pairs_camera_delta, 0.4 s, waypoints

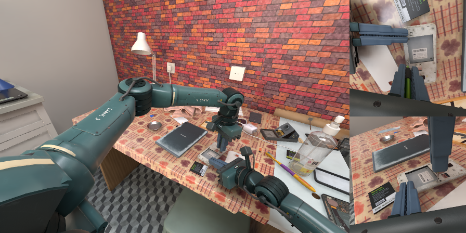R 148 173 556, -49 -11 86, 85 -27 45, 1. L 186 121 578, 1 86 51, -39 -47 79, 11. Base. Head 35 30. Camera 455, 0 -86 -51

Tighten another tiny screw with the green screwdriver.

R: position x=-2 y=+2 z=+3 rotation rx=-0.3 ry=+0.3 rz=-0.1 grip=-1 | L: position x=-1 y=+5 z=+3 rotation rx=-0.1 ry=-0.1 rz=+0.3 grip=-11 | base forward=+0 left=+0 turn_left=+0.0
